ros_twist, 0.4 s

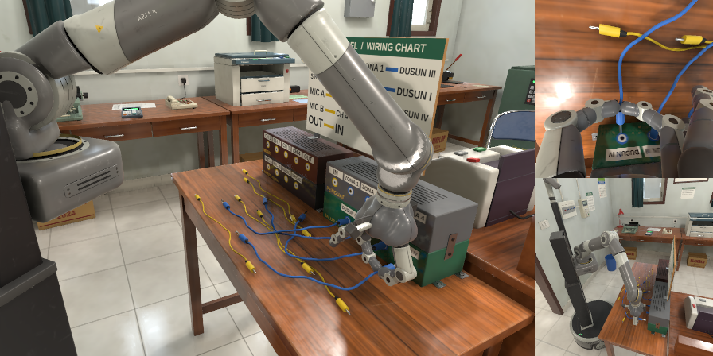R 315 -574 39, 12 5 -99, 64 76 12, 0, tips 0 -19 158, 30 113 166, 0 4 160, -30 113 166. Base. Camera -349 -600 494, 86 36 -37, 39 -92 0

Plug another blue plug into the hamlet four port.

twist: {linear: {x: 0.029, y: -0.007, z: 0.002}, angular: {x: 0.00, y: 0.00, z: -0.07}}
gripper: {position: 0.000}
thumb: {thumb_x: 0.000, thumb_y: 0.000, thumb_z: 0.000}
index: {index_x: 0.000, index_y: 0.000, index_z: 0.000}
middle: {middle_x: 0.000, middle_y: 0.000, middle_z: 0.000}
ring: {ring_x: 0.000, ring_y: 0.000, ring_z: 0.000}
cmd_vel: {linear: {x: 0.000, y: 0.000}, angular: {z: 0.000}}
